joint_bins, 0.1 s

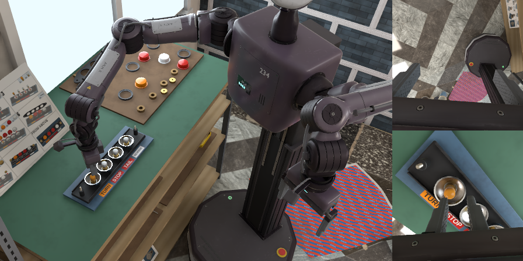R joints 87 34 -104 67 -74 4 136, 579 -246 80, 0 0 -100, -22 -98 0, 27. L joints 14 139 2 120 -78 50 120, 341 384 408, 0 0 -100, 0 -100 0, 110. Torso joints 825. Base. Camera 889 632 1247, -44 -51 -74, -79 61 5

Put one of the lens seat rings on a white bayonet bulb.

130 146 127 148 129 124 123 156 128 128 128 128 128 128 128 255 128 128 128 128
